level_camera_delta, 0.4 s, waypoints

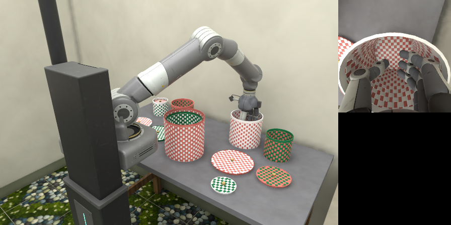R 385 625 1208, 0 100 0, 64 0 77, 24, tips 0 -27 177, 30 20 177, 0 20 177, -30 20 177. Base. Camera 718, -1 41 91, 100 3 0

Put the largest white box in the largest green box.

R500500500500500500538t500477499i500514501m500516501r500513501 B500500500
